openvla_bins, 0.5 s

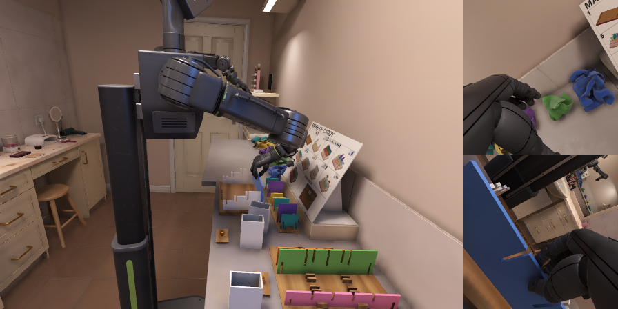R 113 93 989, -18 80 58, -98 -10 -17, 0, tips 12 33 104, 24 45 105, 5 44 105, -9 36 47, -18 35 43. L 49 -290 1191, -4 95 30, -97 3 -23, 81, tips 13 10 103, 18 -89 104, 3 -89 105, -11 -90 102, -24 -88 86. Base. Camera 497, 4 -95 -30

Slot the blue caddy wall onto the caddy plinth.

128 131 130 128 129 129 0 128 128 128 128 128 128 128 128 128 128 128 128 128 128 128 128 128 128 128 128 128 255 128 128 128 128 128 128 128 128 128 128 128 128 128 128 128 128 128 128
